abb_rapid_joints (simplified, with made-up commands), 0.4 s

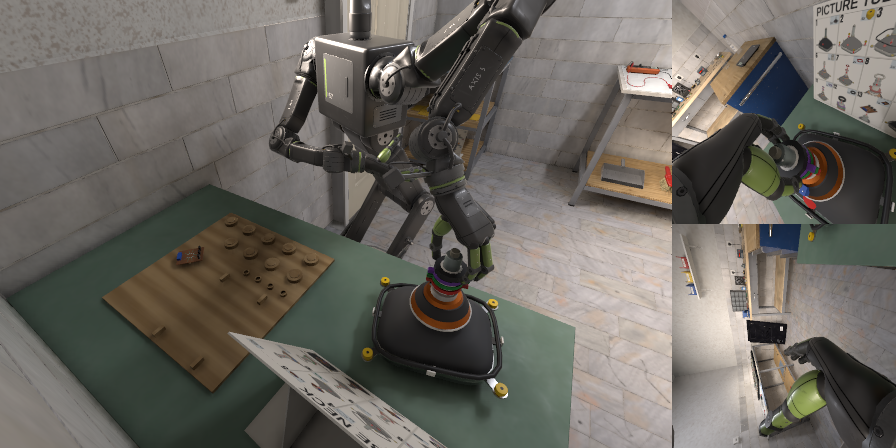R joints 39 -9 -90 95 -66 49 -119, 14 257 244, -94 11 34, -12 80 -59, 96, tips 15 -12 123, 21 106 124, 4 106 125, -13 107 122, -28 104 102. L joints 9 131 -47 116 75 -53 116, 251 625 236, 0 -1 -100, 4 -100 1, 51, tips 16 -12 124, 24 -79 125, 6 -78 125, -10 -41 57, -22 -41 52. Torso joints 451. Base. Camera 629 858 650, -40 -68 -62, -85 53 -3
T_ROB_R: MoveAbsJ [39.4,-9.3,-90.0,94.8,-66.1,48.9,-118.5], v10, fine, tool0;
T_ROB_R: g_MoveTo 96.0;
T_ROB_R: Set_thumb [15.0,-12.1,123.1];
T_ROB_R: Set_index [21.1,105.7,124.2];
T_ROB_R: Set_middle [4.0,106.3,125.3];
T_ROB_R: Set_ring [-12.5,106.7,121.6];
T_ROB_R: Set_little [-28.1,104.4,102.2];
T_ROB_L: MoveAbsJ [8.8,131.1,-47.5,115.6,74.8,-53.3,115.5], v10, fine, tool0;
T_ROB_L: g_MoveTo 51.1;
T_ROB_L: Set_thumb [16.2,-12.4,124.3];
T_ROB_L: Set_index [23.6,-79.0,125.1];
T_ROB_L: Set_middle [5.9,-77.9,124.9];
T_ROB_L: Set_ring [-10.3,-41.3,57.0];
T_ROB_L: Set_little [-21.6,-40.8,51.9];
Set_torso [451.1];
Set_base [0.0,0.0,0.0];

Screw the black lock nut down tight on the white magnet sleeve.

T_ROB_R: MoveAbsJ [39.4,-9.2,-89.9,95.1,-66.1,48.8,-118.4], v10, fine, tool0;
T_ROB_R: Set_thumb [14.9,-12.0,123.1];
T_ROB_L: MoveAbsJ [13.8,137.3,-64.5,115.8,67.2,-13.3,80.0], v200, fine, tool0;
T_ROB_L: g_MoveTo 36.1;
T_ROB_L: Set_thumb [15.0,-22.6,123.3];
T_ROB_L: Set_index [22.8,-72.4,124.5];
T_ROB_L: Set_middle [5.9,-73.5,124.2];
T_ROB_L: Set_ring [-10.5,-41.5,56.8];
T_ROB_L: Set_little [-21.6,-41.7,50.9];
Set_base [-0.1,-0.1,0.0];
